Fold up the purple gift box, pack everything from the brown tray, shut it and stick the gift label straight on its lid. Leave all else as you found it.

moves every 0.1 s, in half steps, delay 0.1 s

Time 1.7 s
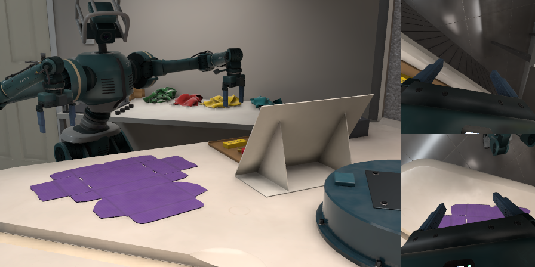C515 R375603641500600501562500578110e311580661 L536607763501600501562499578110e505567830

hold
R500496500 L500496500
R500484500e500484500 L500484500e500484500
R500468500e500468500 L500468500e500466500
R500456500e500456500 L500456500e500458500
R500448500e503452499 L500448500e501454498
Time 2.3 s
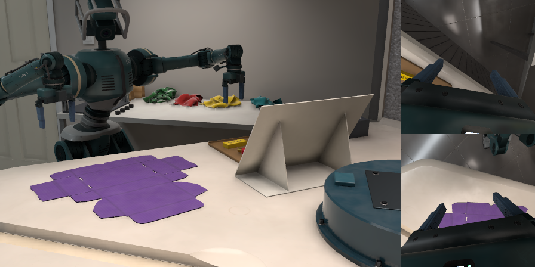C515 R375598641500600501562500578110e311576661 L536602763501600501562499578110e505563830

R500448500e501452498 L500450500e501454498
R500458500e500458500 L500458500e500458500
R500462500e500460500 L500460500e500460500
R500460500e500460500 L500460500e500460500
R500460500e500460500 L500460500e500460500
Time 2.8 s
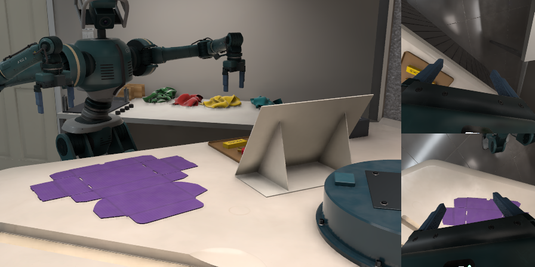C515 R375585641500600501562500578110e311564661 L536589763501600501562499579110e505551830

R500460500e500460500 L500462500e500460500
R500468500e499464502 L500468500e499462502
R500482500e497476503 L500482500e499472502
hold
hold
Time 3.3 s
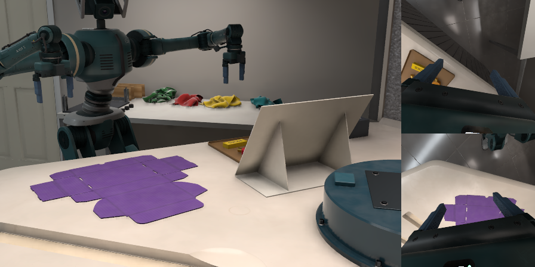C515 R375577641500600501562500578110e311554661 L536581763500600501562499578110e505541830

hold
hold
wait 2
L498500495497498501500
L493504489495496502500
L490508481492494504500
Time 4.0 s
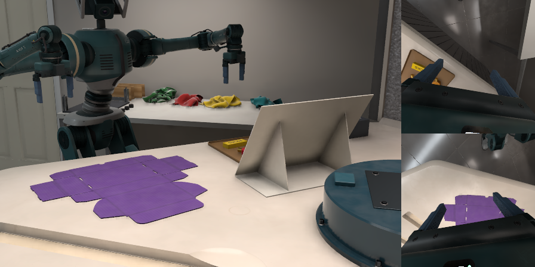C515 R375577641500600501562500578110e311554661 L536581762500600500561500579110e505541830

L485510471489490507500
L479510463486486510500
L475510457485482512500
L469512449482480515500e503508492
L463510443478476520500e503508491
